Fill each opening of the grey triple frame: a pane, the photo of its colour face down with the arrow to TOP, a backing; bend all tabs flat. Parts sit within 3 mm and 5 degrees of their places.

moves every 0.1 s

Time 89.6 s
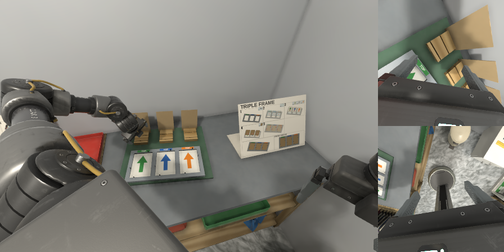C541 R568583278500600500574500433110e589476228 L432652411494583556566461565110e390559346 E542541

L493490535520531527500
L492491543524526528500
L492492547526521527500
L491493547526516525500
L492494540523511521500e515531508
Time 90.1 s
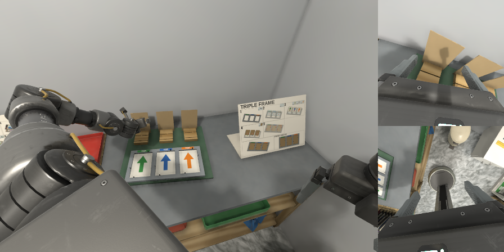C541 R568583278500600500574500433110e589476228 L429648432492551585597486518110e392566347 E542541

L494495529518507516500
L498494519513504510500
L499497509507502506500
L500499504
L500499502502501501500
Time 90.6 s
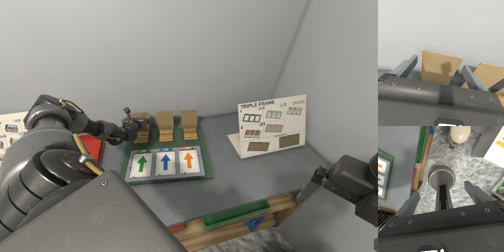C541 R568583278500600500574500433110e589476228 L427646441491533594600501509110e396574349 E542541

hold
hold
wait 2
L500500499
hold
L500501502
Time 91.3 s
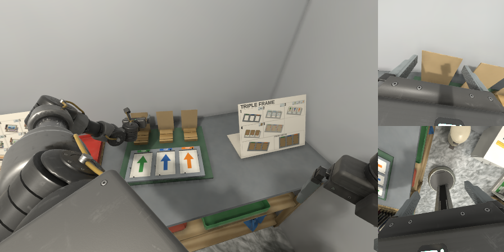C541 R568583278500600500574500433110e589476228 L427646441492532594600501509110e397574349 E542541

L499502508
L499502511
L499502510
L499501506
hold
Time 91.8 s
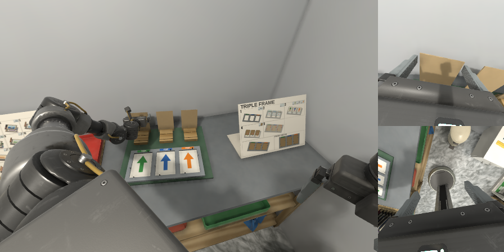C541 R568583278500600500574500433110e589476228 L426648445492532594600501508110e398576350 E542541

hold
hold
hold
L500500500500499499484
hold
L501499500500500500500
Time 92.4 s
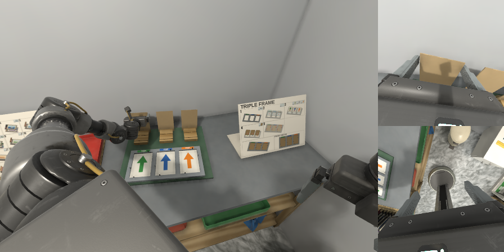C541 R568583278500600500574500433110e589476228 L426647445491532594600500509099e398576350 E542541

hold
hold
hold
L500500499500500500494
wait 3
L500499500
L500495500
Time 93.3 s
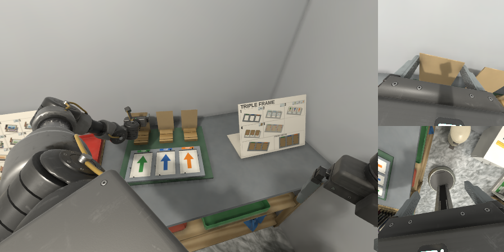C541 R568583278500600500574500433110e589476228 L427647445491532594600500509099e398576350 E542541

L500489500
L500482501
L500479501499500500500
L502481494493501499500
L505486484485501498500
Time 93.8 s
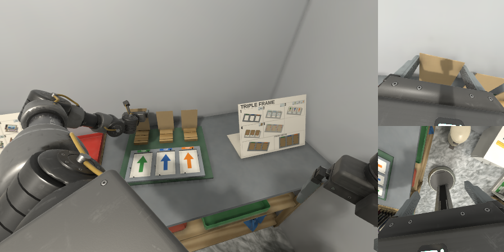C541 R568583278500600500574500433110e589476228 L427639444492538592600500509099e395569349 E542541

L508494475477502497500
L509503468471502497500
L509512463467502497500
L509517460466501496500
L509523458466500496500
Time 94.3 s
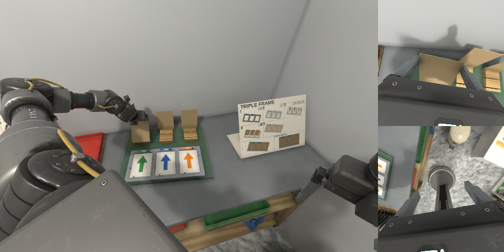C541 R568583278500600500574500433110e589476228 L431643427498577563600498506099e390558347 E542541

L509527456466501496500
L510531452466501496500
L511533450466501496500
L511537449468500496500
L510538452471500496500
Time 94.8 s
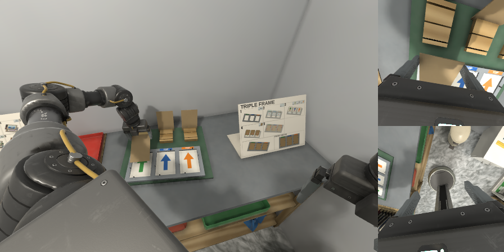C541 R568583278500600500574500433110e589476228 L436659403504599513600495507099e396564351 E542541

L508533460478500497500
L506523472485500498500
L503514484491500499500
L502507491495500499500
L501502496
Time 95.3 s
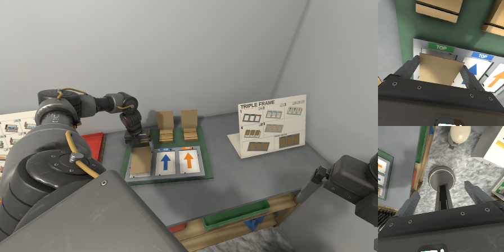C541 R568583278500600500574500433110e589476228 L438668393507600493599493508099e402570354 E542541

hold
hold
hold
L499505500
L499510500499500500500
L500513499
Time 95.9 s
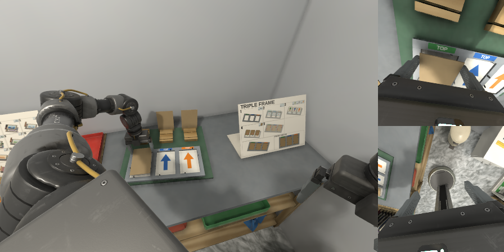C541 R568583278500600500574500433110e589476228 L438671393507599492599493508099e402571354 E542541

L500512499
L499507497
L498503495
L498502495499500503500
L499504497498499506500
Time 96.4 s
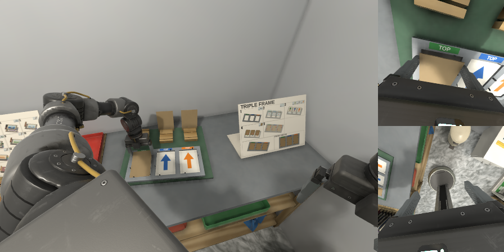C541 R568582278500600500574500433110e589476228 L437674391505600492600496508099e403573355 E542541

L501506500497499506500
L502506500496500502500
L502504499497500500500
hold
L500500499
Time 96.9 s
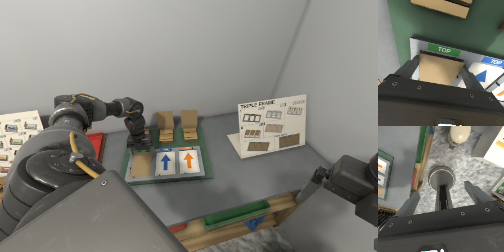C541 R568583278500600500574500433110e589476228 L438676391501599487600500509099e408576356 E542541

hold
hold
L500500499500500500511
hold
hold
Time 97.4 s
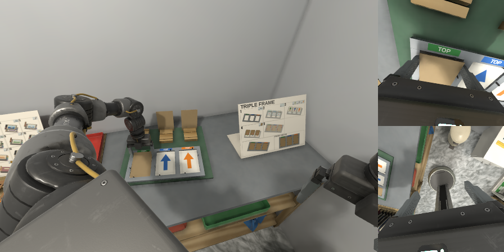C541 R568583278500600500574500433110e589476228 L437676391501599487600500509106e408576356 E542541

hold
hold
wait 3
L500500500
hold
L500495500
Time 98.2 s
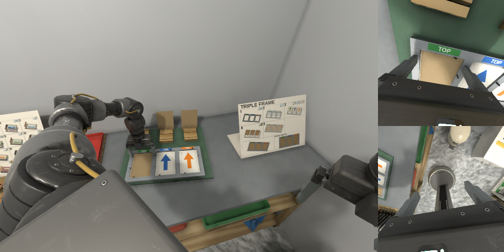C541 R568583278500600500574500433110e589476228 L437676391501599487600500509110e408576357 E542541

L500486500
L503478506504500501500
L507472514511500501500
L514470525519500502500
L518470535526500502500
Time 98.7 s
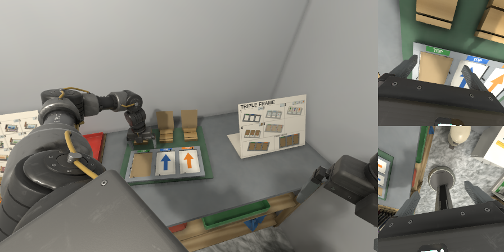C541 R568583278500600500574500433110e589476228 L441664398499600505600500509110e404571355 E542541

L522472542531500503500
L522475545533500503500
L523478545533500503500e501500501
L522480545533500503500e506503503
L523483545533500503500
